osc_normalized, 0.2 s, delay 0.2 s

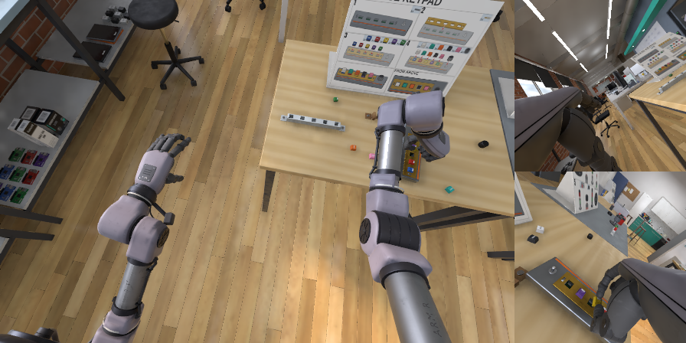R 622 -415 52, 0 0 -100, -6 -100 0, 4, tips 16 31 109, 22 55 110, 5 45 63, -12 42 56, -28 40 51. L 427 271 108, 63 -10 -77, -77 5 -63, 96, tips 15 12 123, 26 -105 124, 5 -106 125, -16 -106 122, -40 -102 103. Base. Camera 215 11 683, 35 7 -93, 20 -98 0

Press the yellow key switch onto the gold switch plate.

[-0.009, -0.018, -0.015, -0.003, 0.011, -0.146, 1.00, 0.000, 0.000, 0.000, 0.000, 0.000, 0.000, 0.000, 0.000, 0.000, 0.000, 0.000, 0.000, 0.000, 0.000, 0.000, 0.000, 0.000, 0.000, 0.000, 0.000, 0.000, -1.00, 0.000, 0.000, 0.000, 0.000, 0.000, 0.000, 0.000, 0.000, 0.000, 0.000, 0.000, 0.000, 0.000, 0.000, 0.000, 0.000, 0.000, 0.000]
